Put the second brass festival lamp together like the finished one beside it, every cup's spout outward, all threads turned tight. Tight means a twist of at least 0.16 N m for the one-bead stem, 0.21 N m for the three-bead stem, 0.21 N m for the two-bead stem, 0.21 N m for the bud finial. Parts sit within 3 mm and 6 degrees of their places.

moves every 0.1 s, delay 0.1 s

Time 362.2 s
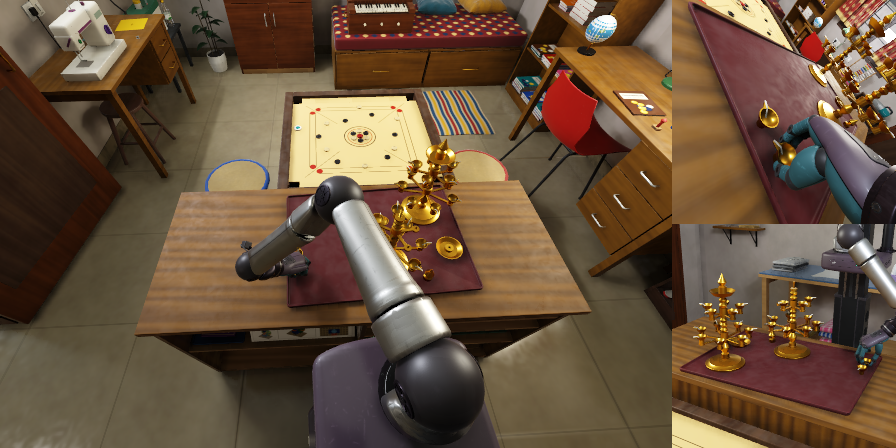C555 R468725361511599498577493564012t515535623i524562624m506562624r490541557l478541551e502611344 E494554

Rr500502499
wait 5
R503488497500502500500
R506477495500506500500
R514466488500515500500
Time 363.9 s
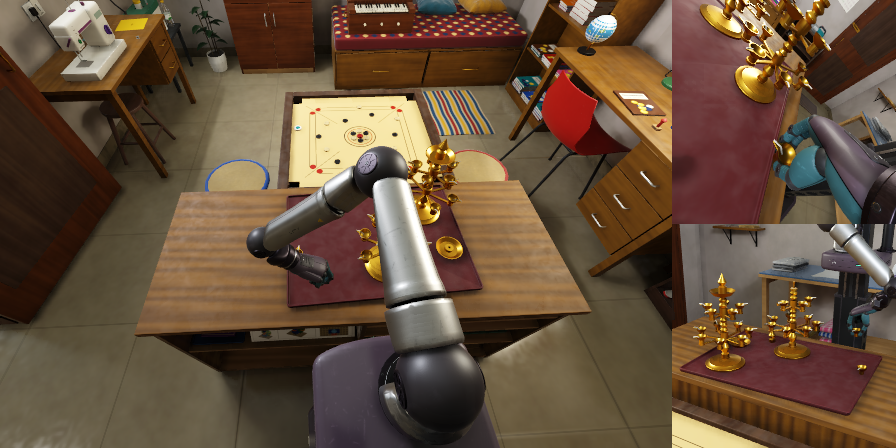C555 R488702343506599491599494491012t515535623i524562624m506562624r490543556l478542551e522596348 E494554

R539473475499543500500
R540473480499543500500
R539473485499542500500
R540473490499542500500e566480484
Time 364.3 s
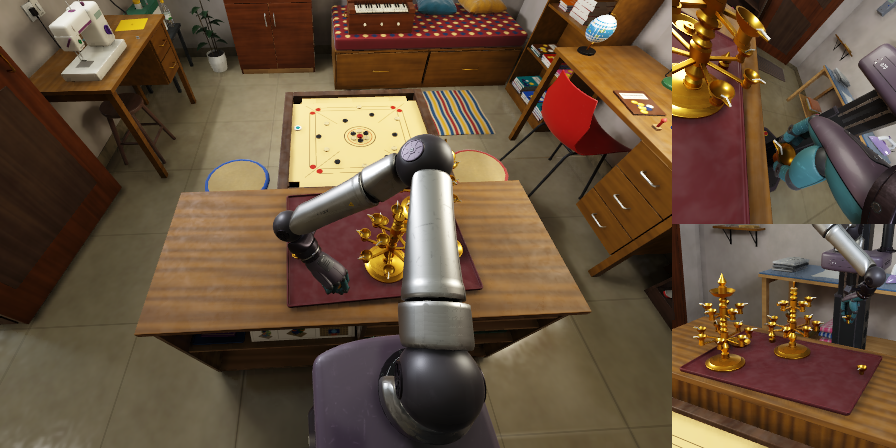C555 R500693335501599489583494445012t515535623i524562624m506562624r490543556l478542551e540589347 E494554

R540473494499542500500
R540473499500543500500
R540473504500542500500
R539473509500542500500
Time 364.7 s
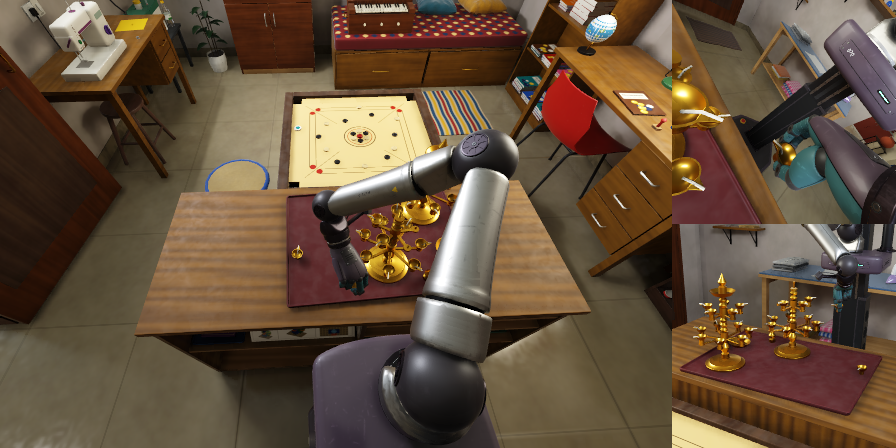C555 R513684333496599490547493412012t515535623i524562624m506562624r490543556l478542551e562581341 E494554

R540473513499541500500t502507498i499495499
R539474518500541500500
R540474523500541500500e544486460
R539474526500542500500e548499459
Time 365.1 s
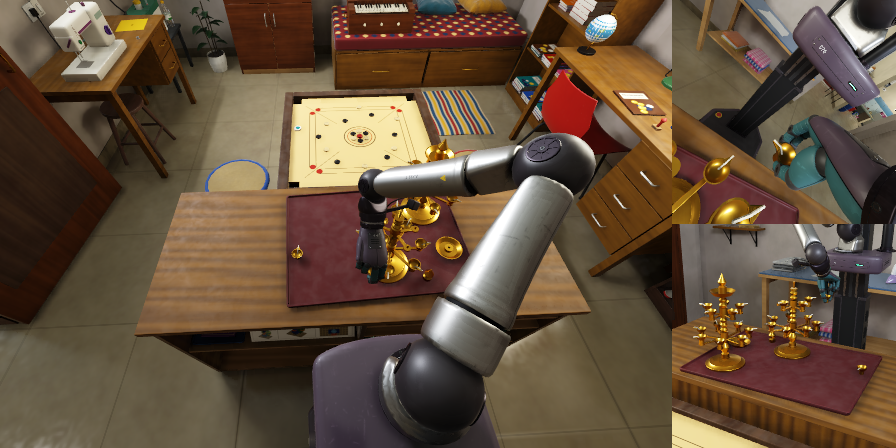C555 R526675339491599493501493400012t516534623i523562625m506562624r490543556l478542551e580574328 E494554

R540474527500542500500e553513457
R540475528500542500500e554524456
R540478528500541500500e551531456
R539485528500540500500e545536459
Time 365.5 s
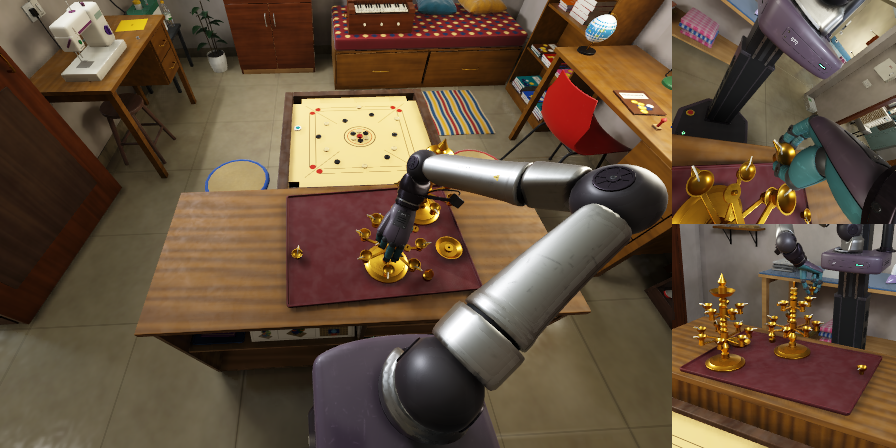C555 R539667348489599498454493412012t516534623i523562625m506562624r490543556l478542551e596575314 E494554

R536495526500538500500e533529466
R526509519500528500500
R515518511500517500500
R505517504
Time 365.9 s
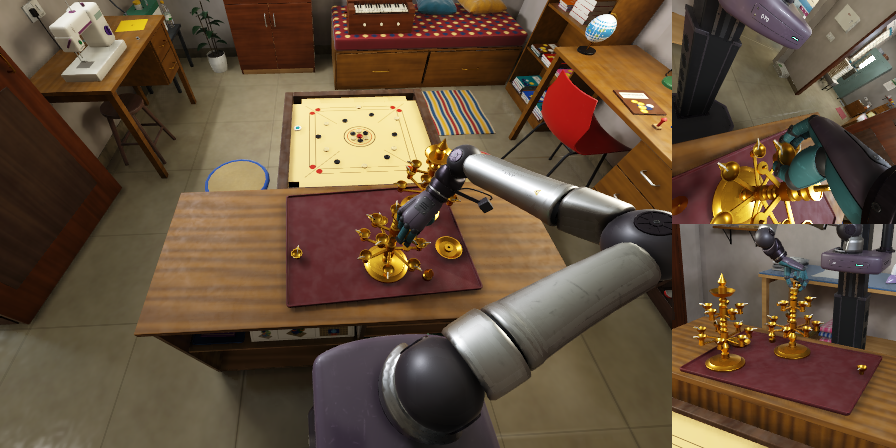C555 R550666357489599502423493437012t516534623i523562625m506561624r490543556l478542551e608585302 E494554

hold
hold
R499500498501500500500
hold
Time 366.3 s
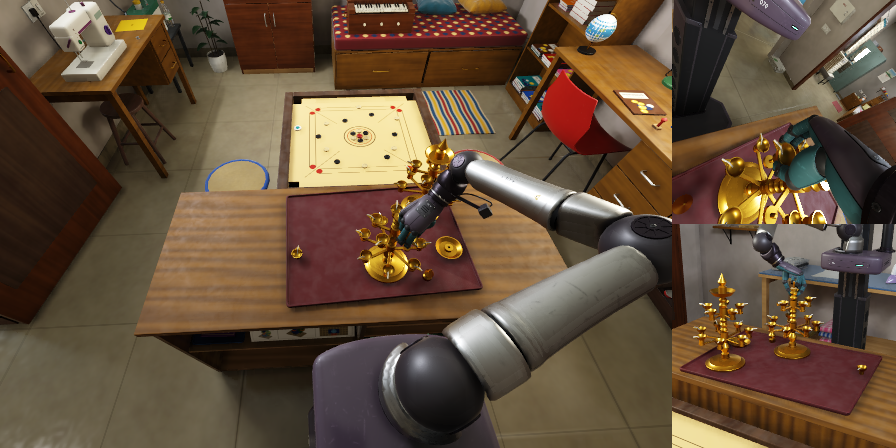C555 R551669358489599502420493440012t516534623i523562625m506561624r490543556l478542551e610588302 E494554

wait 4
R499499499
hold
Rt500508498
R499499499
hold
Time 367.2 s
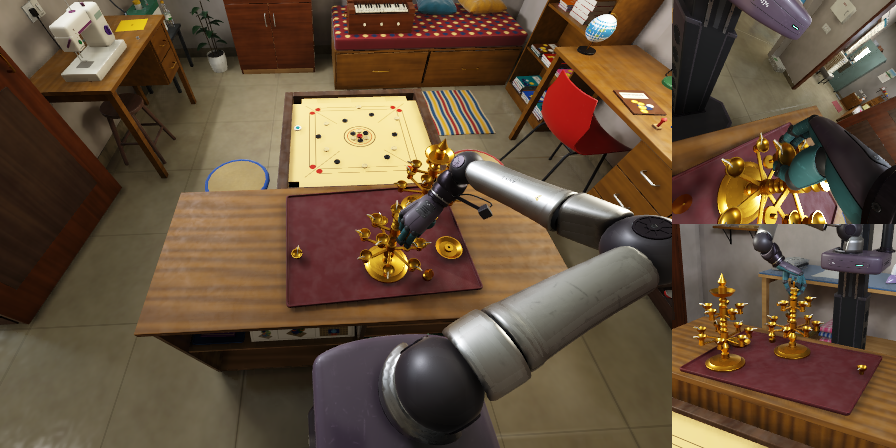C555 R551669358489599503420493440012t516534623i523562625m506561624r490543556l478542551e610588301 E494554

hold
R499500499500501500500
R500501499500503500500
R501503499500504500500
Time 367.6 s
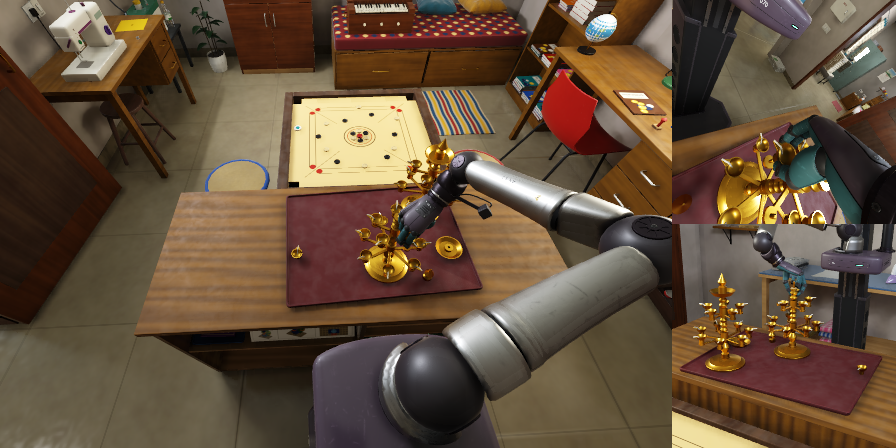C555 R551669358489599503420493440012t516535623i523562625m506562624r490543556l478542551e610588301 E494554

R501504499
R500505499
R499506499
R499506499
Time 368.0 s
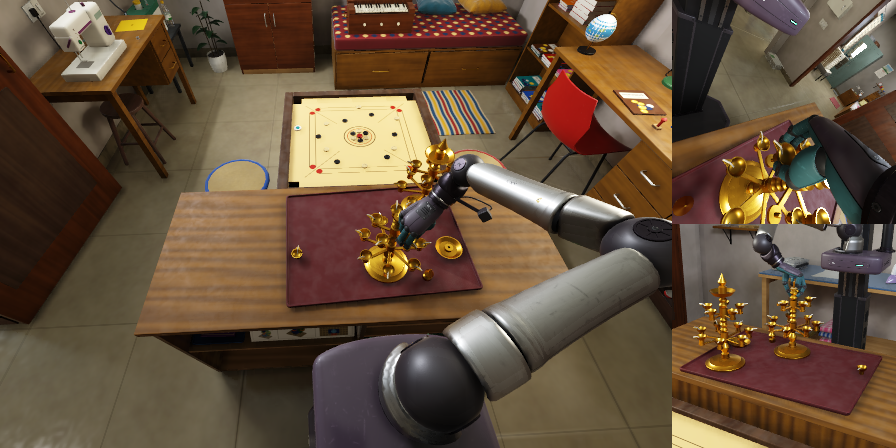C555 R551671358489599503418493443012t516535623i523562625m506562624r490543556l478542551e610588301 E494554

R499506499
R500506499
R500506499
R500505499
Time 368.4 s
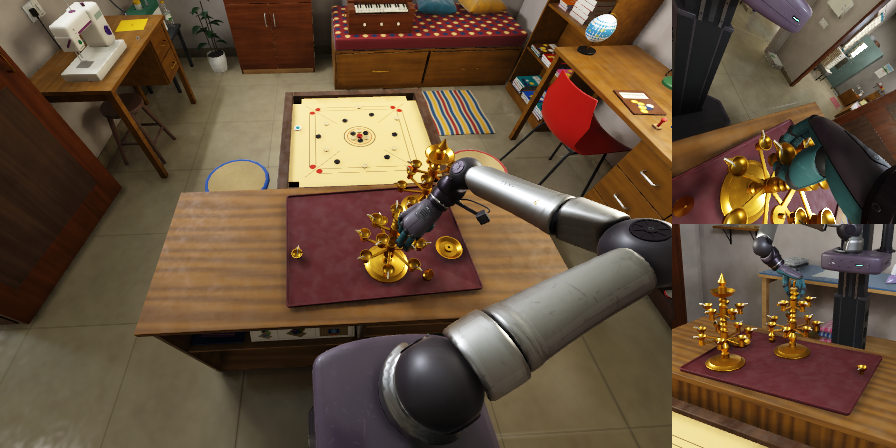C555 R551673358489599503418493443012t516535623i523562625m506562624r490543556l478542551e610589301 E494554

hold
hold
hold
Rt501506498i499496499m500498500
Rt500502500i500499500m500499500
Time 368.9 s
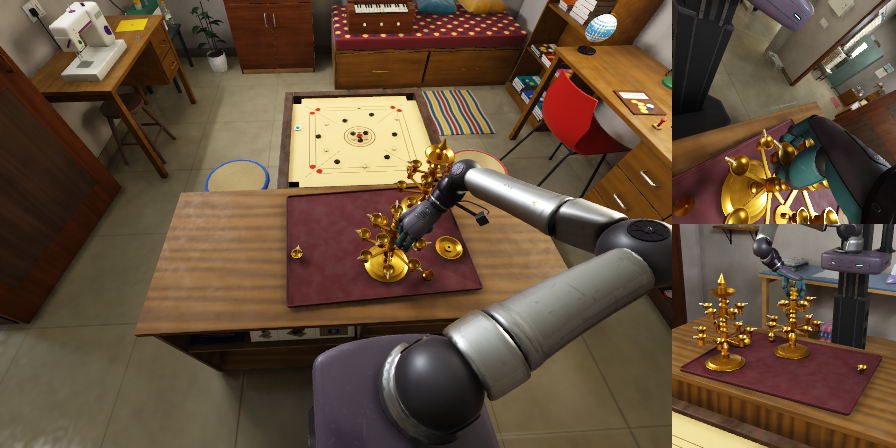C555 R551675358489599503418493443012t516535623i523562625m506562624r490543556l478542551e610590301 E494554

Rt500499500i500501500m500501500
R499499499t500497500i500503500m500503500
Rt500495500i500505500m500505500
Rt500486500i500512500m500512500r500498503l501498502
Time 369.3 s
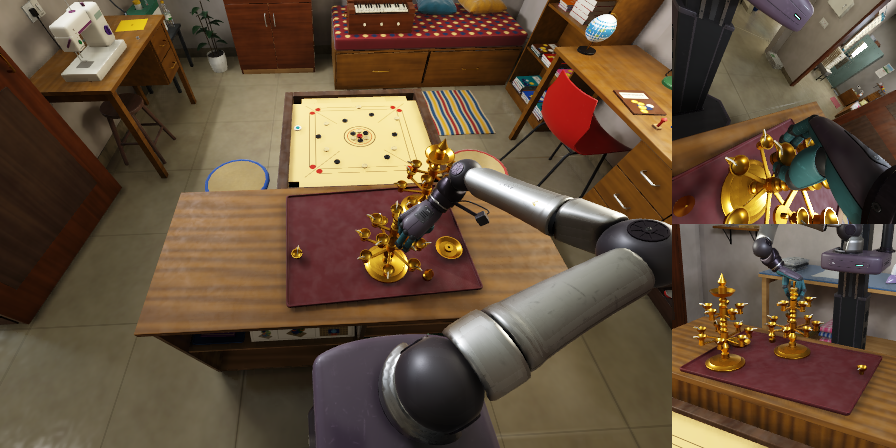C555 R551674358489599503418493443016t515533623i523564625m506563625r490543556l478542551e610590301 E494554

Ri500509500r500499503l501497503
Rt500491500i500506500r500498506l500499504
Rt500497501r500499504l500499503
hold
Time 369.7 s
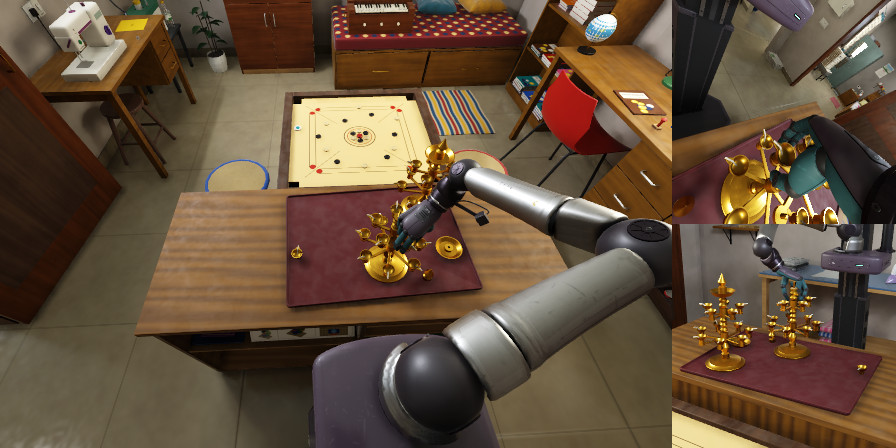C555 R551674358489599503418493443040t515520624i523574625m506575625r490541560l479539554e610590302 E494554

Rm500500501r500500502l500500502
Rr500500502l501500502
Rr500500502
Rt500499500r500500502l501500502
Rr500500502
hold
Rl500500501
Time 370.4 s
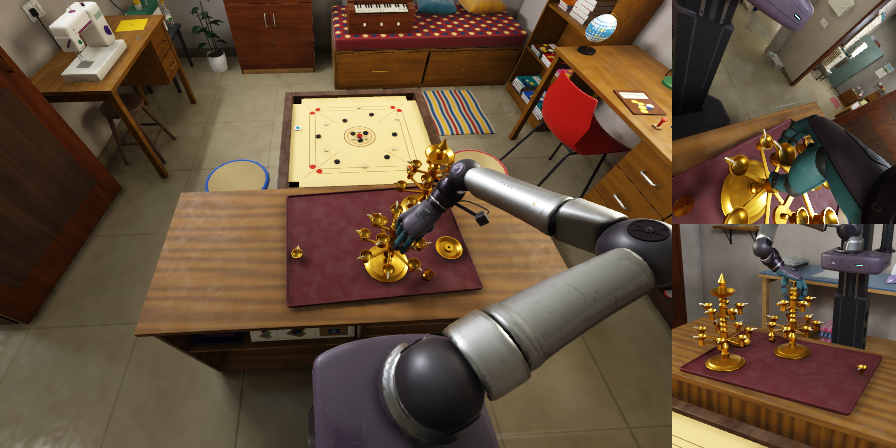C555 R551674358489599503418493443042t515518625i524575625m506575626r490541566l479539559e610590302 E494554

R499493499t500501500
R499482499
R496468498e501491493
R491455497e502491491
R478457495499499499500e498490498
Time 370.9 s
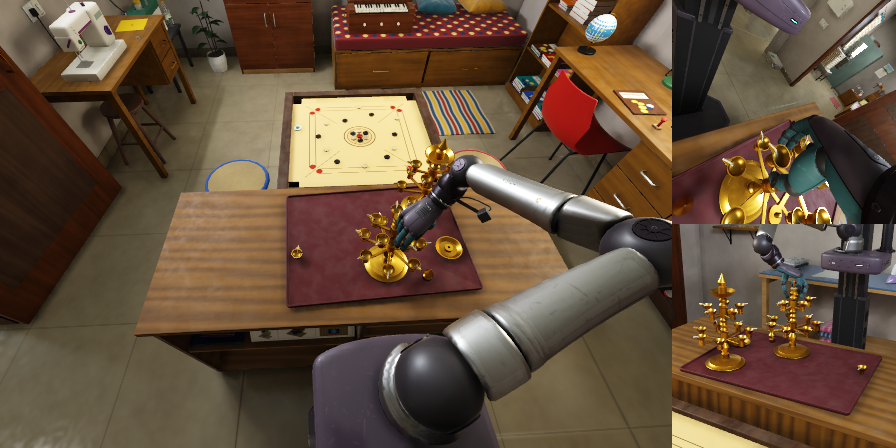C555 R551670358489599503418493443041t515519625i524575625m506575626r490541566l479539560e610588300 E494554

R460472493499498499500
R444491491499497499500
R436504490499496500500
R434509491499496500500
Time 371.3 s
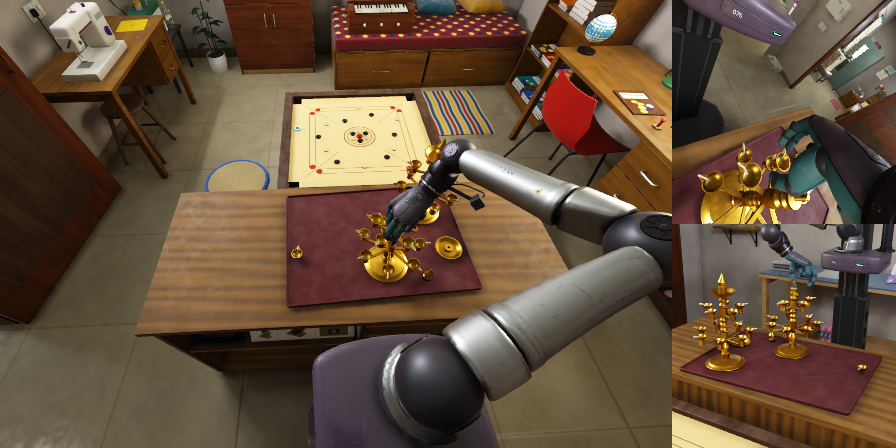C555 R540659356490599502419493441041t515519625i524575625m506575626r490541566l479539560e608585302 E494554

R434511493499496499500e479513538
R434512497499497499500e477521541
R434512502499497500500e471522544
R436512508499497500500e463518546
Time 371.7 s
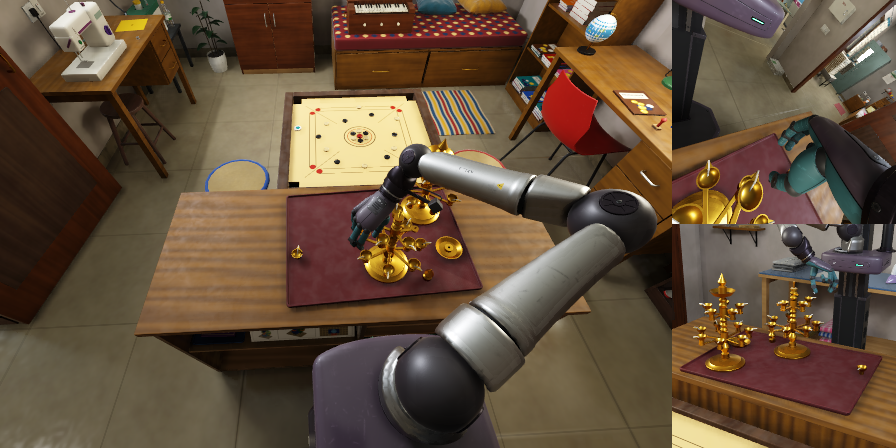C555 R518663354491600500422493438041t515519625i524575625m506575626r490541566l479539560e601588315 E494554

R437512515499496500500e456516547
R438513521500496499500
R440513527500496499500
R443512531500497499500
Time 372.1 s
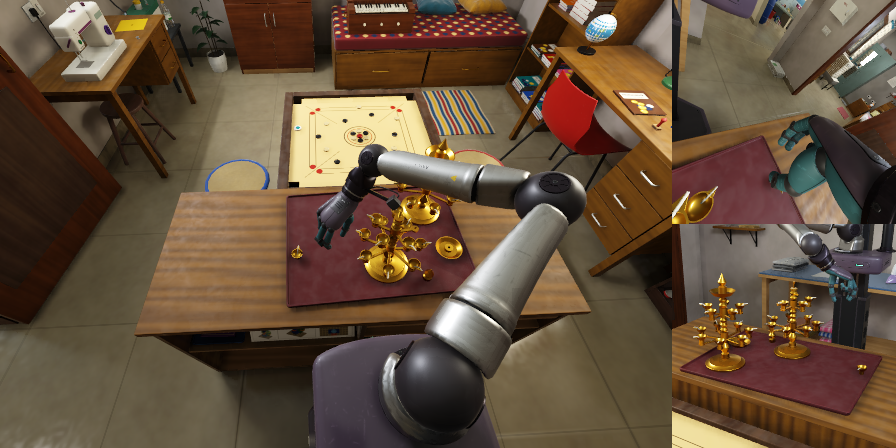C555 R497667359492600498425493435041t515519625i524575625m506575626r490541566l479539560e588594330 E494554

R445511534500497500500
R447514535500497500500
R450520534499496499500
R459532528499496499500
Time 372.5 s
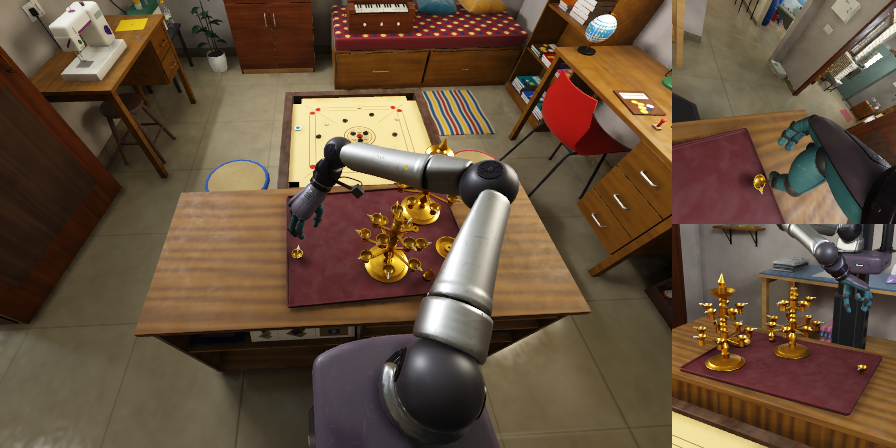C555 R478672370493600497427493432041t515519625i524575625m506575626r490541566l479539560e568600343 E494554

R473546518
R486557509500497499500
R496563503
R499565500500497500500
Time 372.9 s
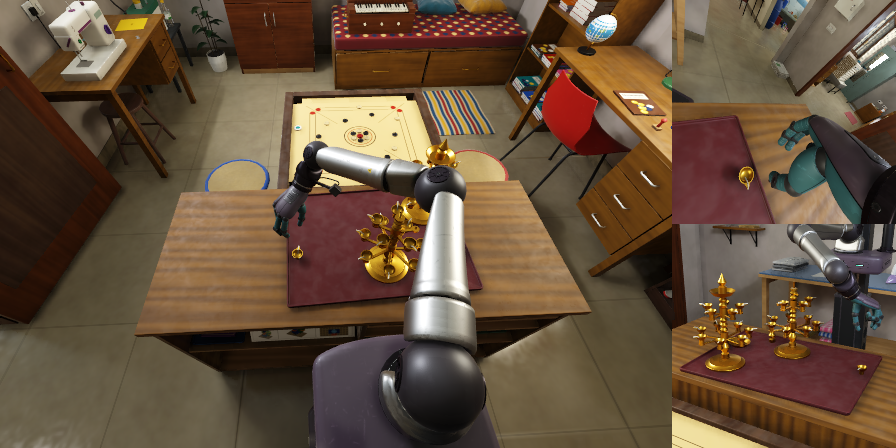C555 R467685378495600495430493429041t515519625i524575625m506575626r490541566l479539560e552610348 E494554

R501565499500497500500
R501558498
R501547499500498499500
R501532499
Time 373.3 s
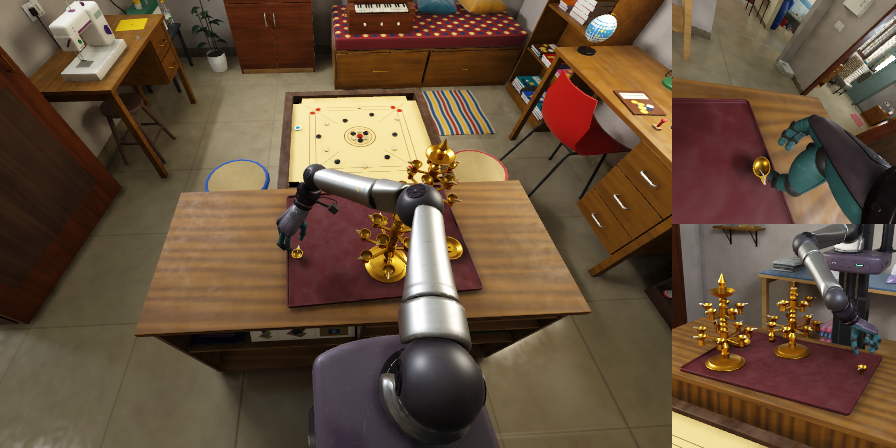C555 R467707378495600494432493427041t515519625i524575625m506575626r490541566l479539560e545624349 E494554

R501517499
R501506499
hold
hold
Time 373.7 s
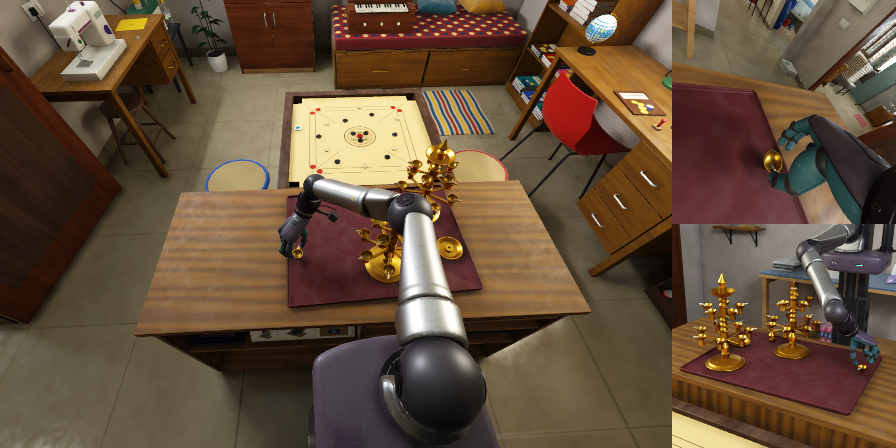C555 R467716378496600494433493426041t515519625i524575625m506575626r490541566l479539560e542629348 E494554

hold
R501499499
hold
R502499499
hold
R502499500
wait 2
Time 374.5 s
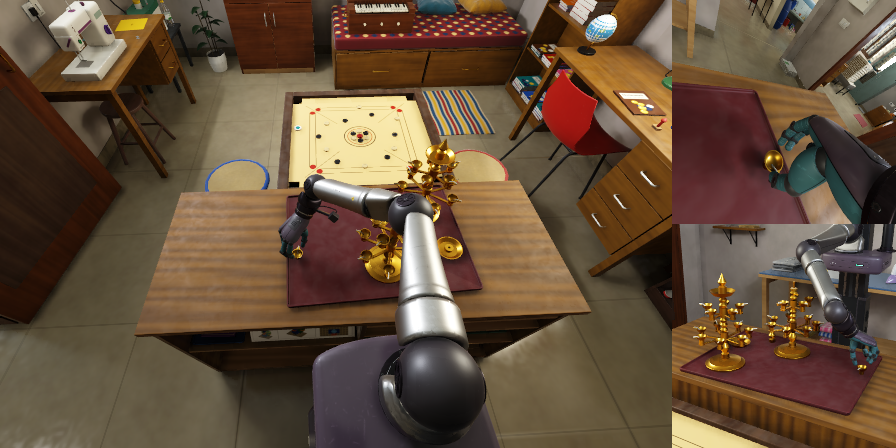C555 R467716378496600495433493426041t515519625i524575625m506575626r490541566l479539560e542629348 E494554

hold
R501504498
R501509498501500501500
R501513498
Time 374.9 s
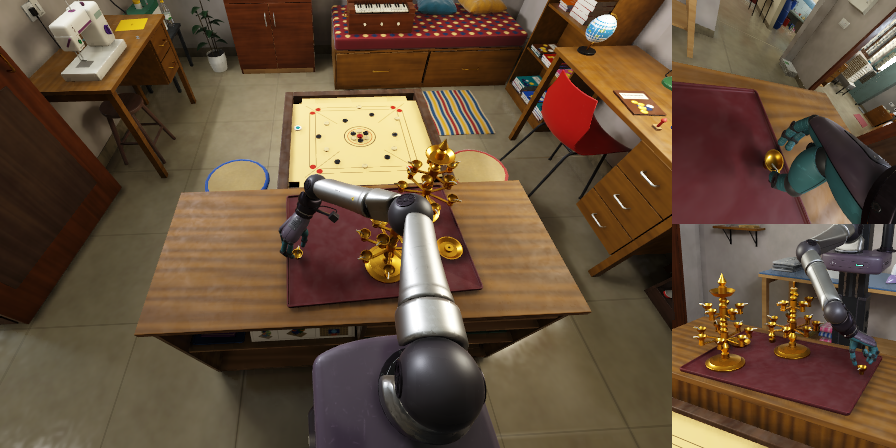C555 R467716378496600495433493426041t515519625i524575625m506575626r490541566l479539560e542629348 E494554

R501513499t500501500m500499500
R501511500t500505499i500499500m500497499l500500499
R501510500500501500500t500505500i500496501m500495500l501500500
R500509499i500496500m500496500l500500501
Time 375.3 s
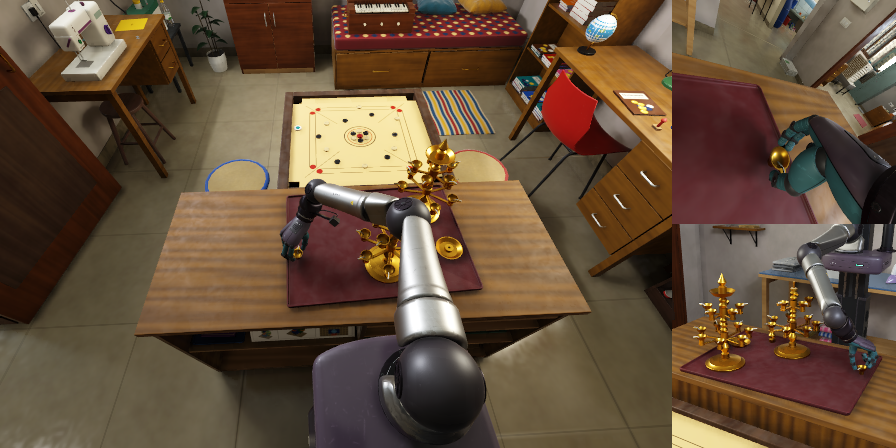C555 R467721378495600495433493426037t515522624i524574625m506573625r490541566l479539559e541632347 E494554

R500509499t500503500i500495500m500495500l500500501
R501507499t500501500i500498500m500499500
R501506499t500505499i500497500m500497499r500500499l500500499
R501504499t500501500i500499500m500499500r500499500
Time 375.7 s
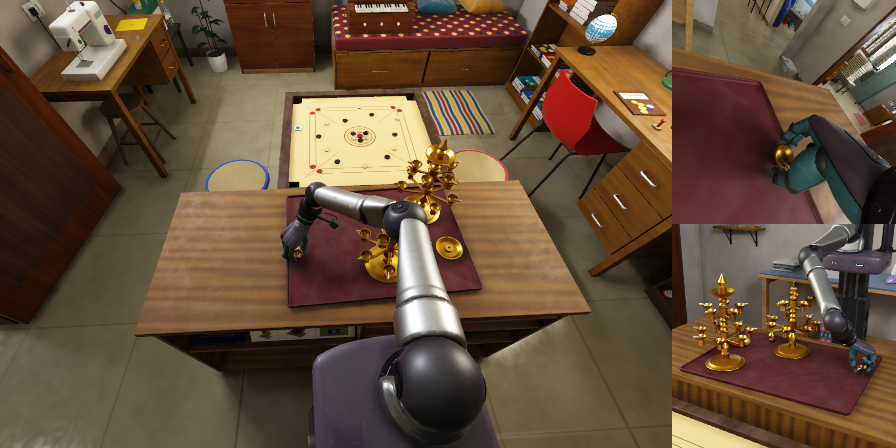C555 R467724378495600495432493427029t515525624i524569625m506569625r490541566l479539560e540634347 E494554

Rt500505499i500497499m500497499r500500499
Rt500501500i500499500m500499500r500500501
Rt500505499i500497499m500498499r500500499l501500499
Rt499502501i500497501m500496501r500500501l501500501
Ri500497501l500500501
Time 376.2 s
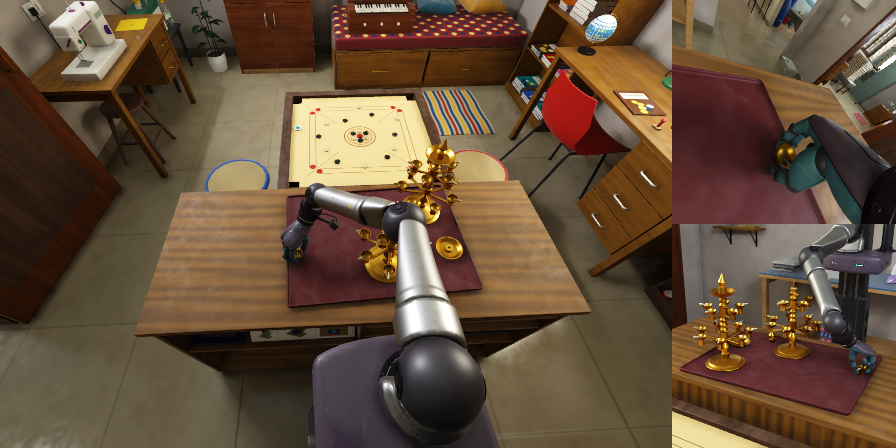C555 R467725378495600495433493427022t516529624i523567625m506566625r490540566l479539559e540635347 E494554

Rt500502501i500496501m500496501
Rt500501500i500498500m500499500
Rt500506499i500496499m500497499r500500499l500500499
Rt501510497i499494498m500495498r500500497l501500497
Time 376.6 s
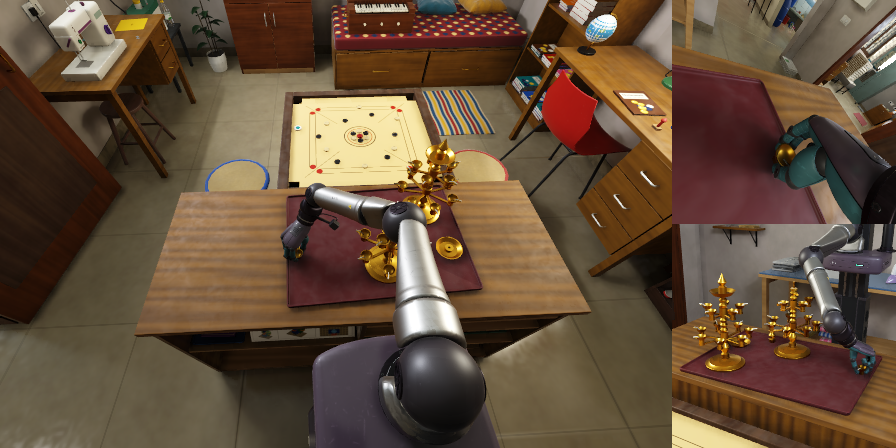C555 R467725378495600495432493427016t515531625i524563626m506562626r490540566l478539560e540635347 E494554

Rt501512497i499494498m500494498
Rt501510497i499494498r500500497l501501497
Rt501510497i499494498r500500497l501501497
Rr500500497
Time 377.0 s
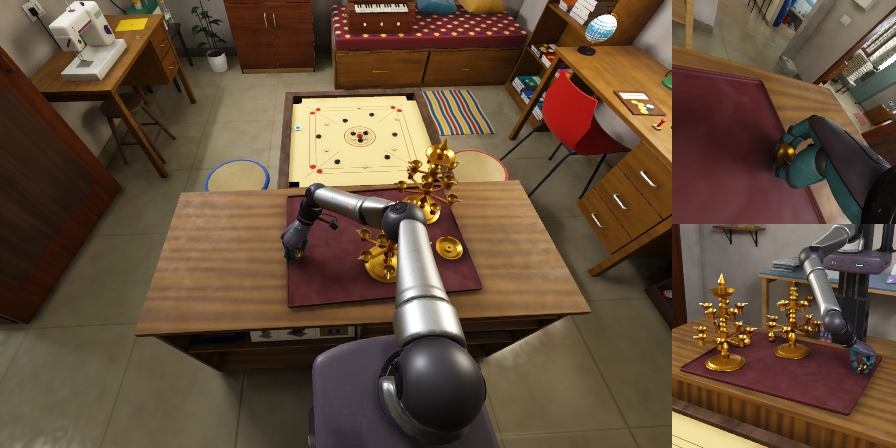C555 R467725378495600495432493427012t515534624i524561625m506560625r490540563l479539556e540635347 E494554

Rr500500497l500500498
hold
Rr500501497l500500498
hold
hold
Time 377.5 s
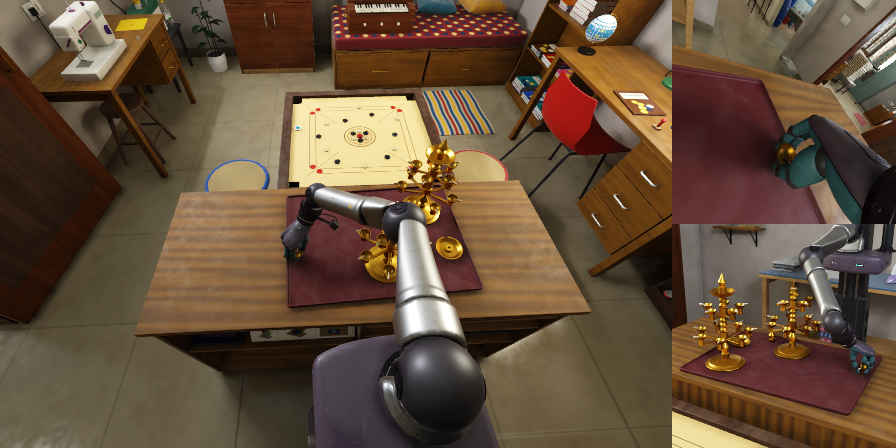C555 R467725378495600495432493427012t515534624i524561625m506560625r490541558l479540553e540635347 E494554

R501487499r499501498l500501499
R501474499
R501456499500504500500
R501444499500507500500r500501499l500501499
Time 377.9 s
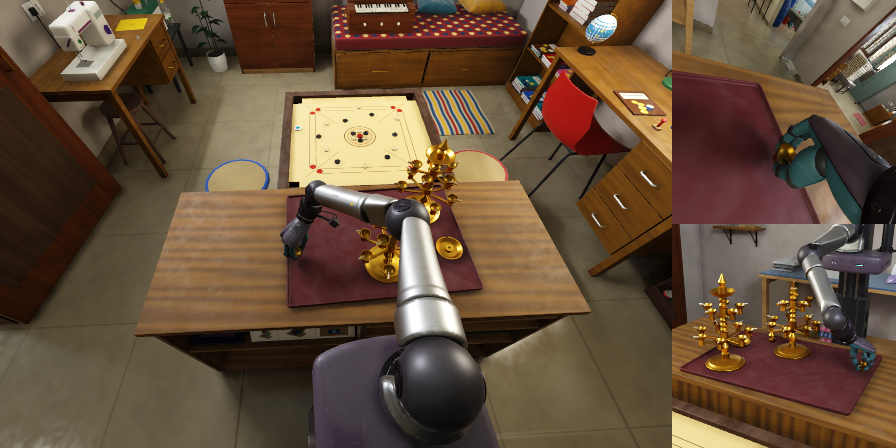C555 R467720378495600495432493427012t515534624i524561625m506560625r490542556l478541552e541633347 E494554

R501436499500511500500
R502433499500513500500
R503432499500514500500
R506432500500515500500
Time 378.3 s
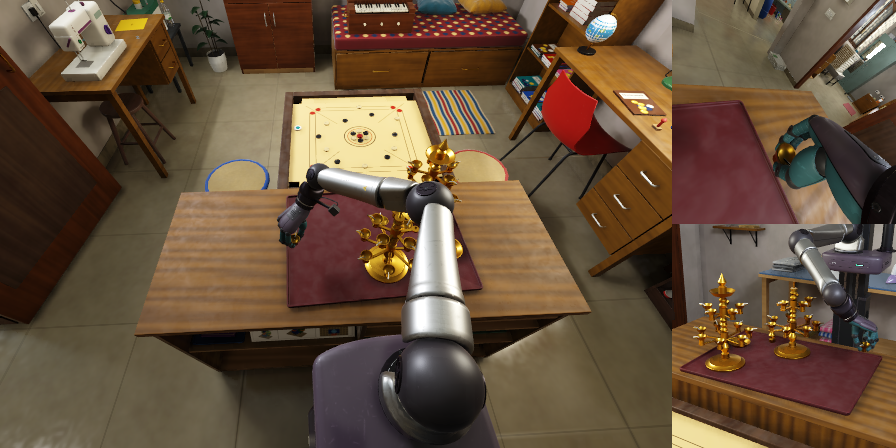C555 R467699378495600496424494436012t515534624i524561625m506560625r490543556l478542551e551620348 E494554

R515435503500515501500
R526440506500516500500
R540451510499516500500
R550461513499515500500e546485480
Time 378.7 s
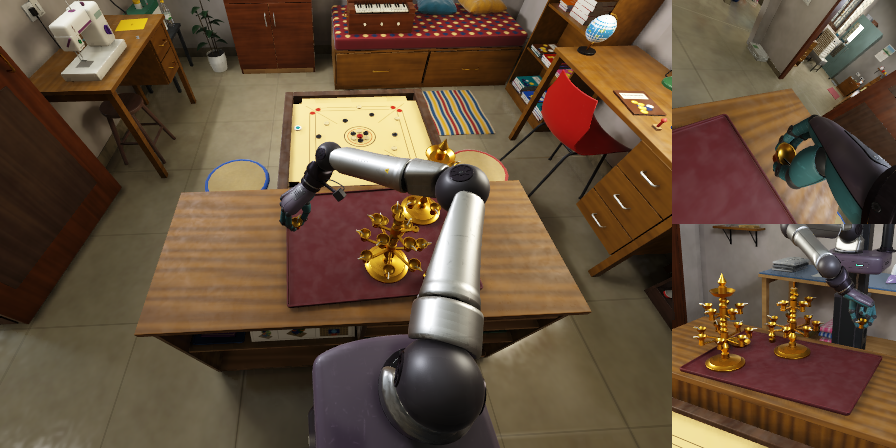C555 R472678380494600497413494450012t515534624i524561625m506560625r490543556l478542551e562605346 E494554

R558474517500514500500e547496478
R562482518500512501500e544498477
R564486517500512500500e539495477
R565488515500512500500
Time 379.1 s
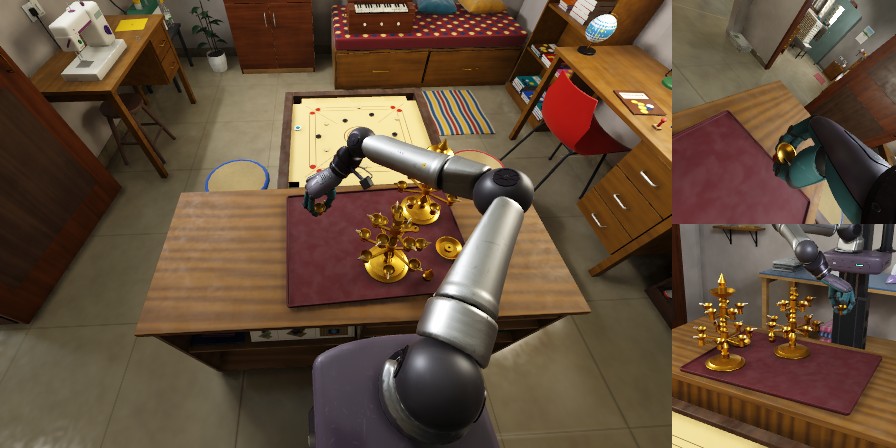C555 R491669385493600498407493465012t515534624i524561625m506560625r490543556l478542551e577601338 E494554

R566488512500513500500
R567489509500513500500
R567489504500514500500
R566490500500514500500m500495498
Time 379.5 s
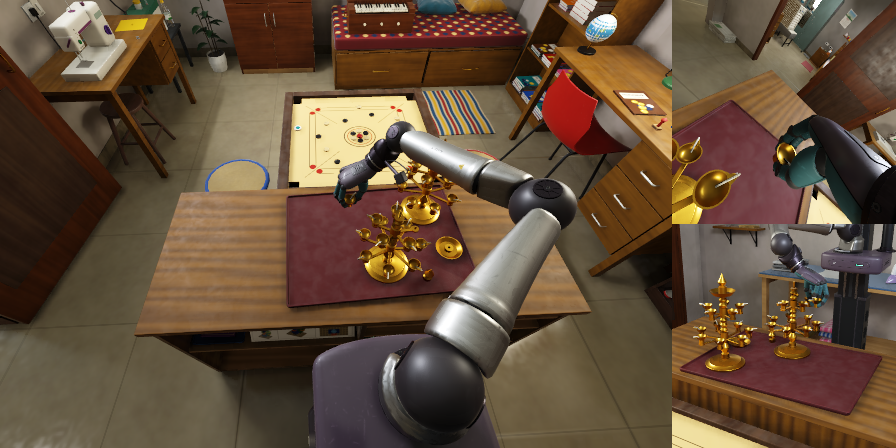C555 R513666390493600499402493479012t515534624i524561625m506560625r490543556l478542551e590598329 E494554

R566490495500515500500
R566490491500516500500
R565490487500517499500
R564491483500518499500
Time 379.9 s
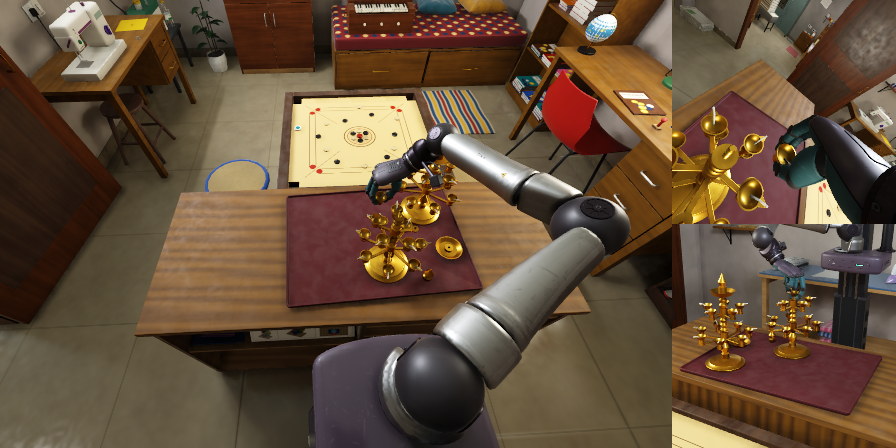C555 R536662388493600500400493497011t515534624i523561625m507560625r490543556l478542551e602595316 E494554

R563492479499519499500
R560496476499521500500e528499445
R544505471500524500500e526504443
R524515468500526500500e522504444
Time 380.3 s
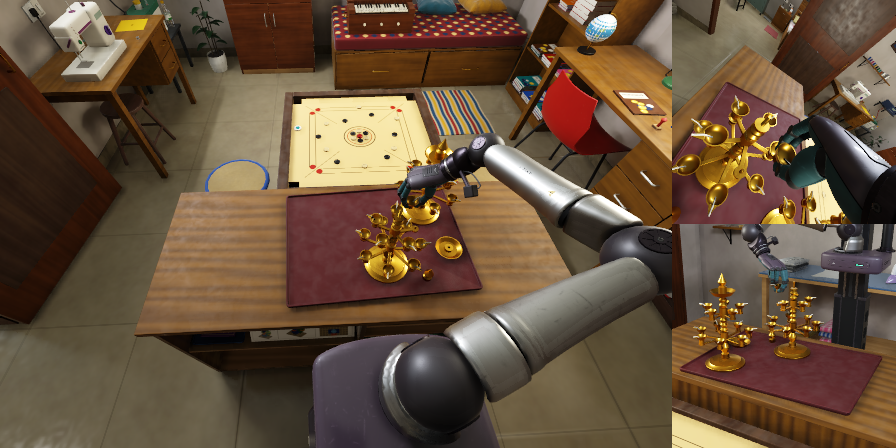C555 R557660382493600501402493520011t515534624i523561625m507560625r490543556l478542551e612592299 E494554

R506523473500521500500e513501461
R497525481500514500500
R495519491500507500500
hold
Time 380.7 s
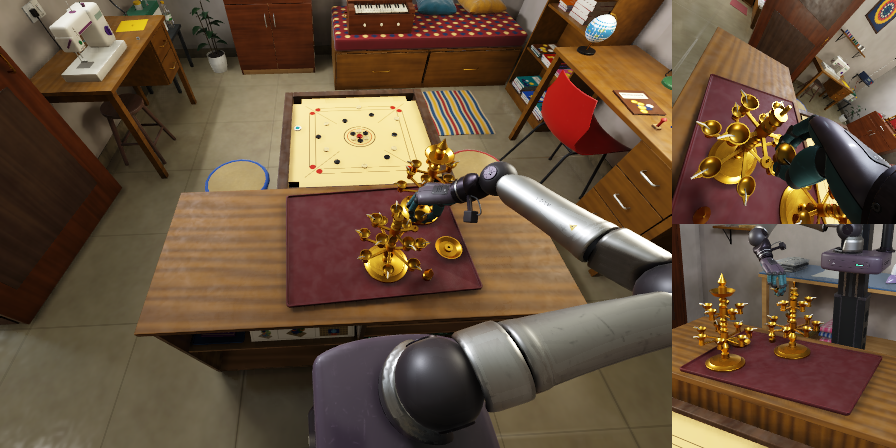C555 R560668374494600503409493542011t515534624i523561625m507560625r490543556l478542551e617593285 E494554

hold
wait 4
R498499499
hold
hold
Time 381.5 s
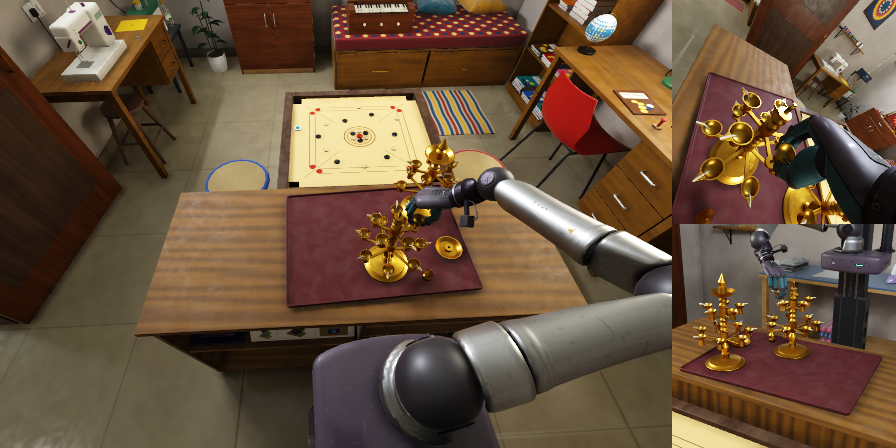C555 R559669374494600503410493543011t515534624i523561625m507560625r490543556l478542551e617593284 E494554

R498500499
hold
Ri500495499m499494497
hold
R500499498500503500500
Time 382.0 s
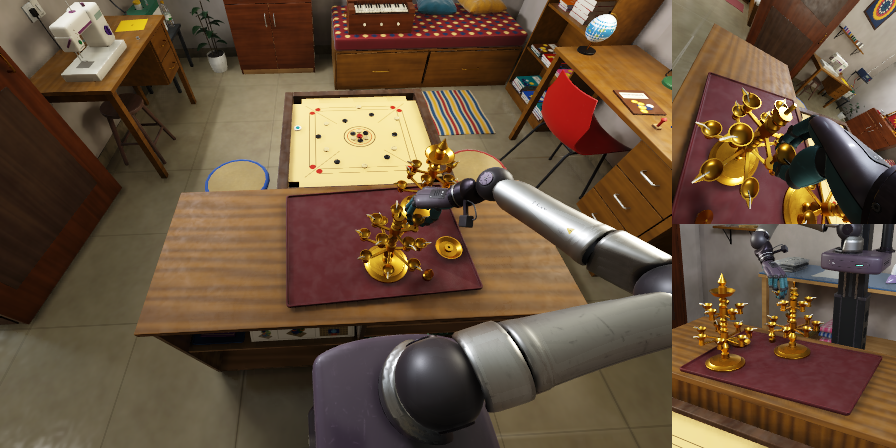C555 R559669374494600503410493543011t515534624i524561625m506560625r490543556l478542551e617593285 E494554

R500500498500507500500t501507498i499496499m500496498
R500500498500509500500t501506498m500497498
hold
R499501499
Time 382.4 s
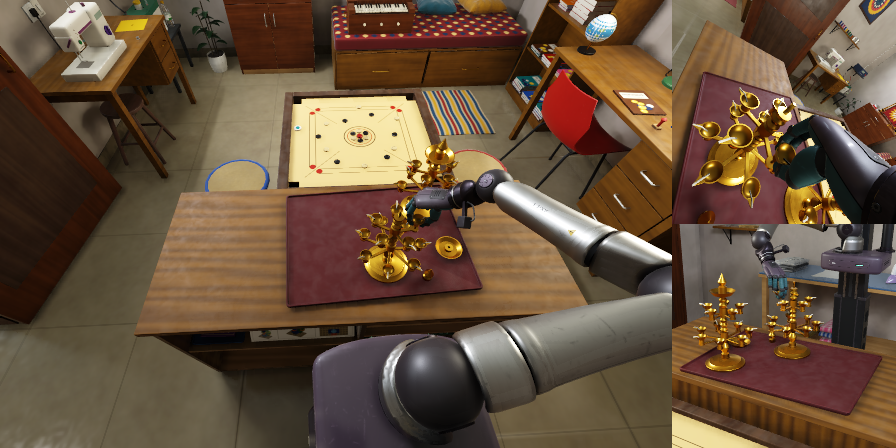C555 R559670373494600503413493548012t515534624i524562625m506559624r490543556l478542551e617592283 E494554

R499503500
R499505499
R500506499
R500506499
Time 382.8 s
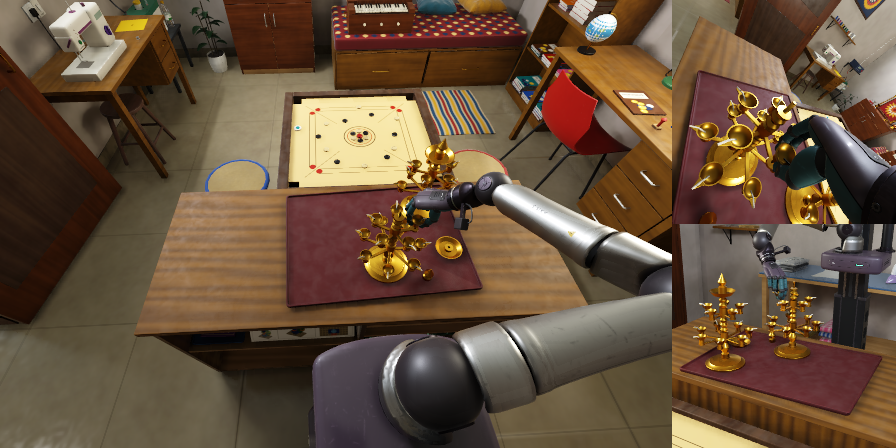C555 R559671374494600503414493551012t515534624i524562625m506559624r490543556l478542551e617592283 E494554

R499506499
R499506499
R499506499
R499504499
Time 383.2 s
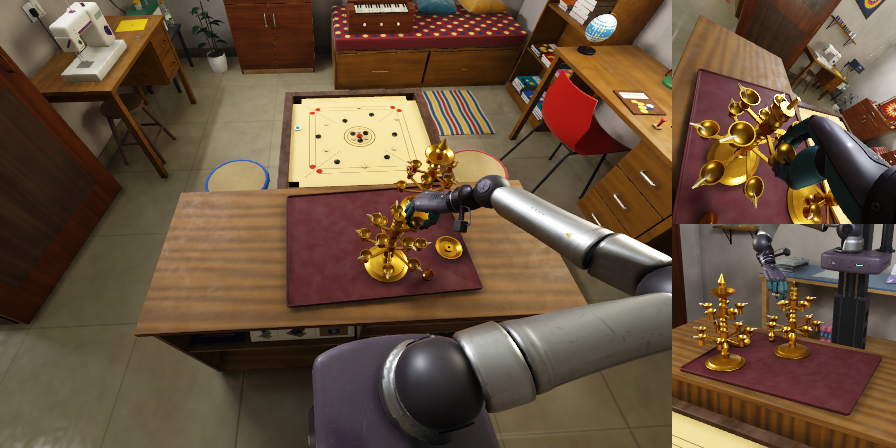C555 R559673374494600503414493551012t515534624i524561625m506559624r490543556l478542551e617593284 E494554

R499502499
hold
hold
hold
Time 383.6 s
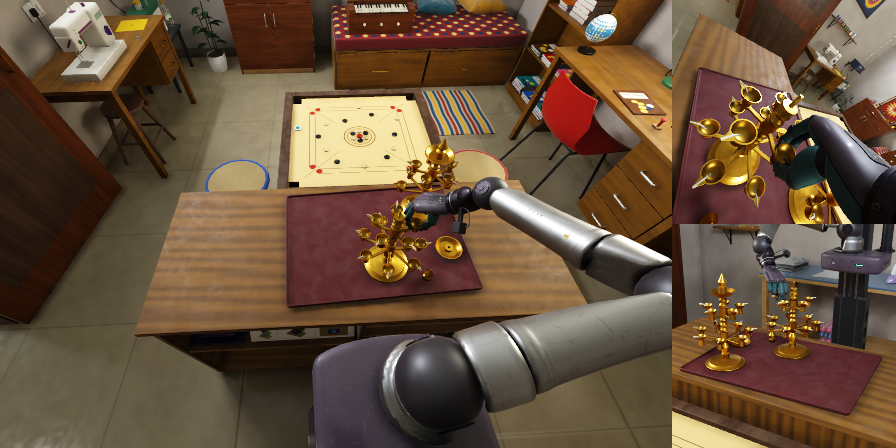C555 R559674374494600503414493551012t515534624i524562625m506559624r490543556l478542551e618594284 E494554

Rt500503500i500498500m500498500
Rt500499500i500499500m500499500
Rt500498500i500502500m500502500
Rt500496500i500504500m500504500
Rt500490500i500512500m500512500r500499502l500499501
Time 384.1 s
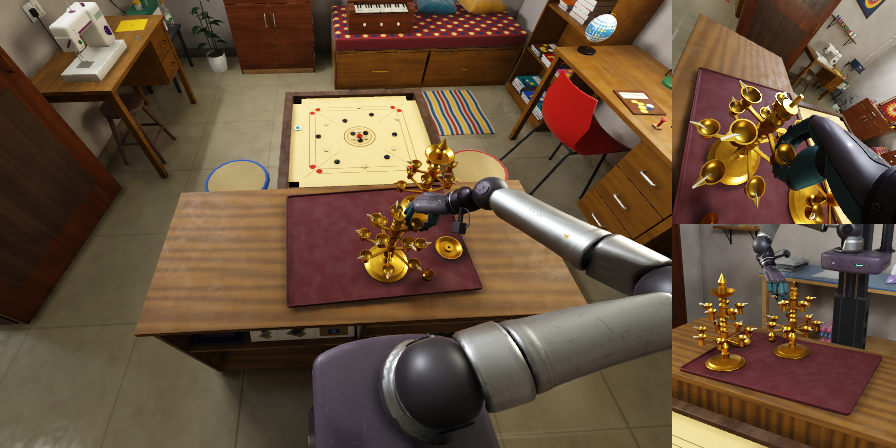C555 R559674374494600503414493551015t515531624i524563625m506561625r490543556l478542551e618594284 E494554

Rt500488500i500512500m500514500r500497503l501497503
Rr500498506l501498505
Rm500504501r500499504
Rr500500503l500500502
